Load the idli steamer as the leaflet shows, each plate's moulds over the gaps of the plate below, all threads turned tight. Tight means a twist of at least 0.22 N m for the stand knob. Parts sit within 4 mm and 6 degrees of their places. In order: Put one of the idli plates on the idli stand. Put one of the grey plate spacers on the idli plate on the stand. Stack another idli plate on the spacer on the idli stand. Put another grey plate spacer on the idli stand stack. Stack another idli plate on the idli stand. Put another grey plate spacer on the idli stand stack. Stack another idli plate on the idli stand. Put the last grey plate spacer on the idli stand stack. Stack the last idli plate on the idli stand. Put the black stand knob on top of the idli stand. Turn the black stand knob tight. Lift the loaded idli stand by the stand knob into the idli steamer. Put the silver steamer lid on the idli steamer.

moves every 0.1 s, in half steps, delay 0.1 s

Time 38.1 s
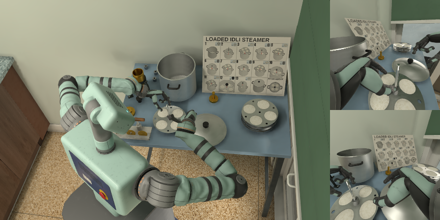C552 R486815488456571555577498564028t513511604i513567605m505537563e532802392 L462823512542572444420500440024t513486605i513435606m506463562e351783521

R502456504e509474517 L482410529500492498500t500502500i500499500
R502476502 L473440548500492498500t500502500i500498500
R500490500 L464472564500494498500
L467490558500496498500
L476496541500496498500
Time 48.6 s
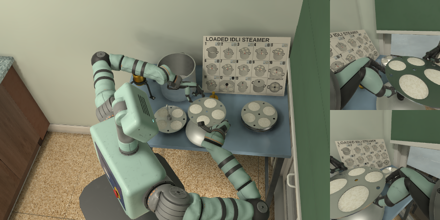C552 R520810467470570564590498544029t513511605i513568605m505537563e545797363 L502810503535571439412502452029t513489604i513432606m506463562e395765533

B497503509
B498502507
Ri500499500 B499501504
hold
B500501502
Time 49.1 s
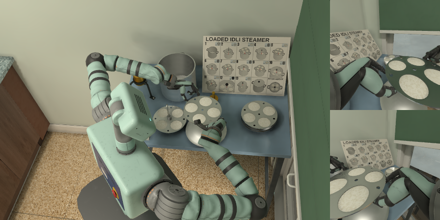C552 R518810469468571563589498546028t513511605i512568605m505537563e544797366 L498810505536571440413502450029t513489604i513432606m506463562e390765532

B499501504
B498502506
B497503509
B496504511
Lt501500501 B495504513
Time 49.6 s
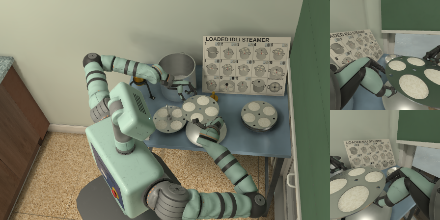C552 R514810472466570563587498549028t513511605i512568605m505537563e544797370 L493810507538571441415502448029t513489604i513432606m506463562e385765531

Ri501499500 B495504515
B495505516
B495505516
B495505516
B495505516
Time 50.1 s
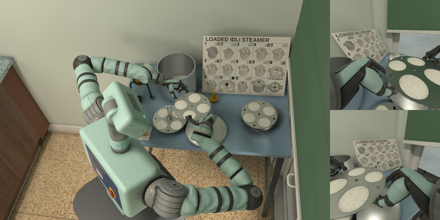C552 R506810477463570560584498554028t512511605i513567605m505537563e541797377 L483810511541571443418502443029t513490605i513432606m506463562e373765529

B495505515
Lt501499499 B495504514
B496504513
B497503511
B497502509
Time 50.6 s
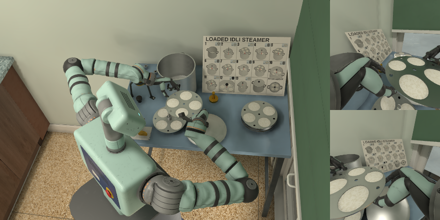C552 R498810482460570558581498558028t513511605i513567605m505537563e539797383 L474810514544571445421502439029t513489604i513432606m506463562e364765527

B498502506
B499502503
Ri500500501 B499501502
B499500503
B498501505
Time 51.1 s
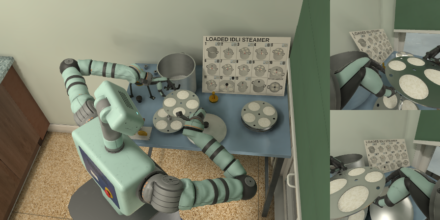C552 R496810483459571558581499559029t513511605i513568606m505537563e539797385 L471810515545571446422502437029t513489604i513432606m506463562e361765526

Ri500499499 B497503509
Rt500504500i500498499 B496504512
Rt501511499i501491499m500500498 B496504514
Rt501512499i501489499m500500497 Lt502500501 B495505515
Rt501506499i501493499 B495505515
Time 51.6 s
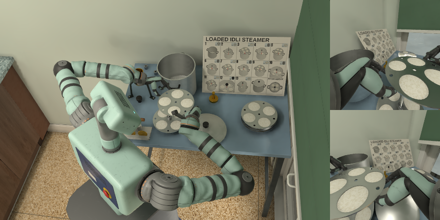C552 R489810486456570556578498563017t513519604i513561605m505537561e536797391 L463810518548571448425502434029t512489604i513432606m506463562e352765523

Rt500497500i500502500m500500497 B495505515
Lt502499500 B496504514
Rt500495501m500500497 B496503512
Ri500502500m500500499 B497503510
Rt500497500i500502500 B498502507
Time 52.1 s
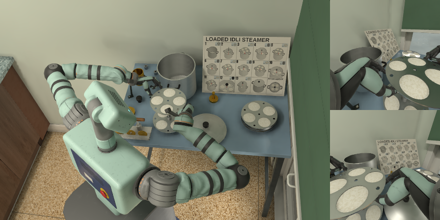C552 R482810490453570554574498567022t513515604i513564605m505537557e534797397 L454810520550571450428502430029t513489605i513432606m506463562e343765519

Ri500502500m500500501
Rt500498500m500500502 Lt501499500
Ri500501500m500500502
Rm500500502
Rt500499500
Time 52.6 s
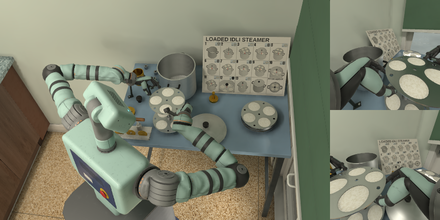C552 R482810490453570553574499567026t512513604i512566605m505537559e533797397 L453810520550571451429502430028t513489605i513432606m506463562e342765519

Rm500500501
Rm500500501
hold
hold
R500508498 L500506498
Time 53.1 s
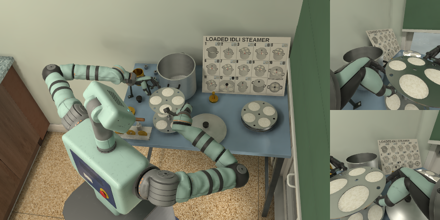C552 R481810490453570553574498567026t512512604i512566605m505537561e533797397 L453810520550571451429502430028t513489605i513432606m506463562e342765519

R498518498 L498518498t501500499
R496520500 L496522498
R498520500 L498520500
R498520498 L498518500
R498518498 L498518498
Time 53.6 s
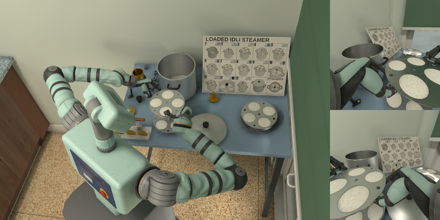C552 R481816491453571553574499567026t512512604i512566605m505537561e532802396 L453816521550571451429502430028t513489604i513432606m506463562e342769519

R500516498 L500516496
R500516498 L500516496t500500501
R500520498 L500520498
R500526496 L500526498
R500536496 L500536496
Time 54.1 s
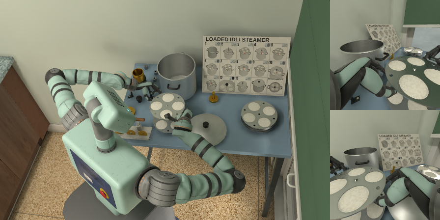C552 R481823491453570553574499567026t512512604i512566605m505537561e530806394 L453823521550571451429502430029t512489605i513432606m506463562e343773519

R500546498e491518489 L500546496
R500552496e491520489 L500552498
R500552496e489522487 L500552498t501499500
R500548496 L500546496
R500540498 L500538496
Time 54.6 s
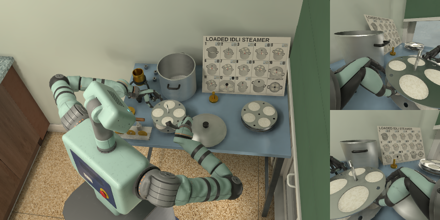C552 R481837491453570553574498567026t512512604i512566605m505537561e527812391 L452837521550571451429502430029t512489605i513432606m506463562e344783518

R500526498 L500526496
R500514496 L500514498
R502506496 L498506500t502499500
R504500494 L496500502
R506496492 L494496502t501500500
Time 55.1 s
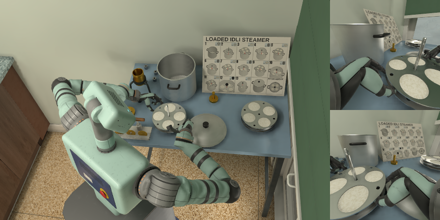C552 R481842490453570553574498567026t512512604i512566605m505537561e526814389 L452842521550571451429502430028t514488605i513432606m506463562e345786518

R508494492t500499500i500501500m500500502 L494494504t499501500
R509494489 L492494506
R507494488m500500501 L492494506
L494494502
R502496496
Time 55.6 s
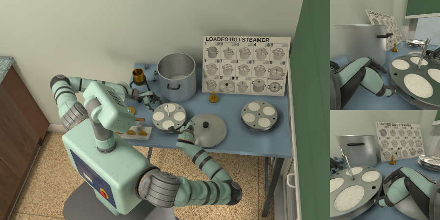C552 R483841489453570553574498567027t512512604i512567605m505537562e527813387 L450841523550571451429502430029t513489605i513432606m506463562e344782519

hold
hold
R506488492 L494480504
R511478485 L487462513500498500500
R511464485e520474495 L485442519500494500500
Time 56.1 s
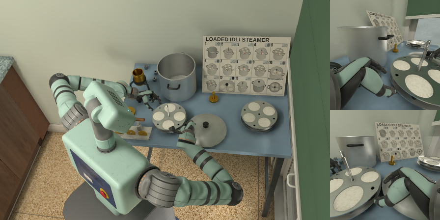C552 R484839487453570553574498567027t512511604i512567605m505537562e528812386 L449838525551571451429502429029t513489605i513432606m506463562e344777519

R507454488 L487424525500488498500t500499500i500501500
R506456492 L486412537500480498500
R504464496 L485408547500474498500
R502478498 L483410553500472498500t500495499i500505499m500500499
L482414559500470498500t500499500i500501500m499500500
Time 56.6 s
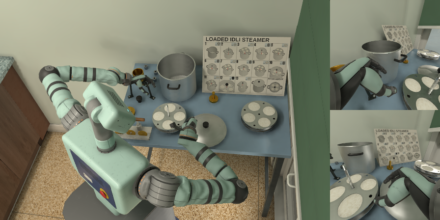C552 R486830486453570553574498567028t512511604i512567605m505537562e532806386 L445815537560570462444502417026t513488604i513434605m506463562e338762516

L480426569500468496500t500499500
L477438580500468496500
L473456588500468498500
L472474594500468498500
L474492598500470496500
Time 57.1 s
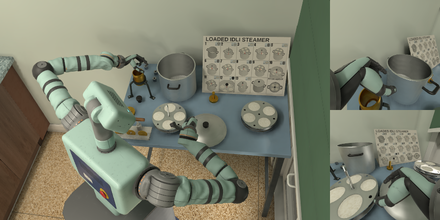C552 R486830486453570553574498567028t512511604i512567605m505537562e532806386 L438801561571568481472502404025t513487604i513434606m505463562e337755514

L474506598500470498500
L474524594500468498500
L475540588500466498500
L478560575500466498500e527566520
L482578565500466498500
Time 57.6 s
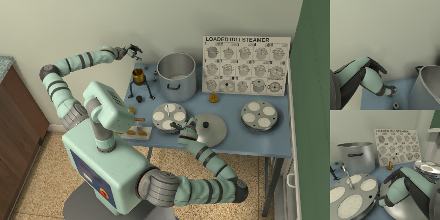C552 R486830486453570553574498567028t512511604i512567605m505537562e532806386 L432810587575566502501501400025t513487604i513434606m505463562e341767518

L485588553502468498500
L487594545502468500500
L488594539500470500500
L490588535500474498500
L494570526500478498500
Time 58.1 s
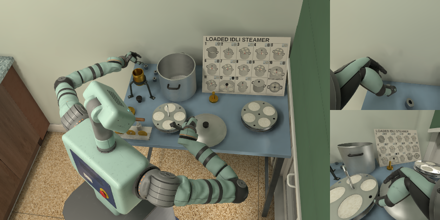C552 R486830486453570553574498567028t512511604i512567605m505537562e532806386 L428834601573565522529500404025t513487604i513434606m505463562e350791519

L497550516500484500500
L498526504
L500508498
hold
hold
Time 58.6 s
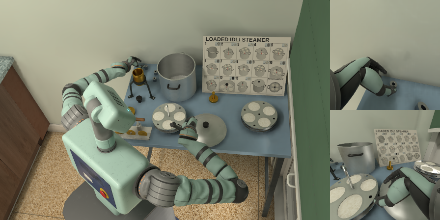C552 R486830486453570553574498567028t512511604i512567605m505537562e532806386 L427842604571565527535500406025t513487604i513434606m505463562e354798518

L508510500
L514526503i500501500
L516528503t500496499i500506499m501500499
L514524501t500498500i500503500m501500500
L512518501t500498500i500503500
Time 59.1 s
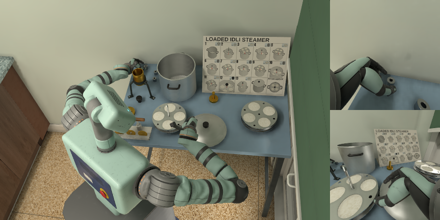C552 R486830486453570553574498567028t512511604i512567605m505537562e532806386 L430848605571565527535500406021t513485604i513438605m505463562e359802518

L512512501t500495500i501505500m500500498
L506504500t500499500i500502500m499500500
L502500498i500499500m500500501
hold
L500496496t500498500i500503500m500500501
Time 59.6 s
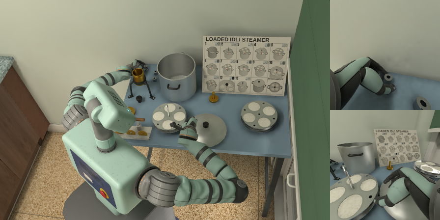C552 R486830486453570553574498567028t512511604i512567605m505537562e532806386 L432851606571565527535500406019t513483604i513439605m505464562e362804518

Lt500492500i500510500
Lt500489500i500511500
Lt500496500i500504499m500500499
Lt500495499i501505498m500500497
Lt500493498i501507498
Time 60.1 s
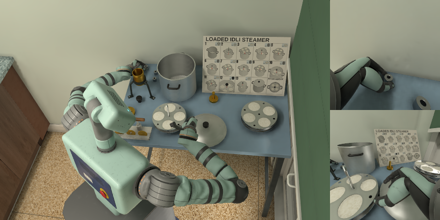C552 R486830486453570553574498567028t512511604i512567605m505537562e532806386 L432851606571565527535500406009t513477605i513447605m505463561e362804518

Li501506499m500500497
Lt500494499m500500497
hold
Lm500500498
hold
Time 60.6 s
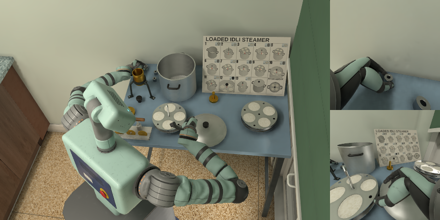C552 R486830486453570553574498567028t512511604i512567605m505537562e532806386 L432851606571565527535500406008t513476605i513447606m505463557e362804518

L500492498
L500476496e494486506
L502460494e487476509
L503446484500506500500
L508434473500516500500
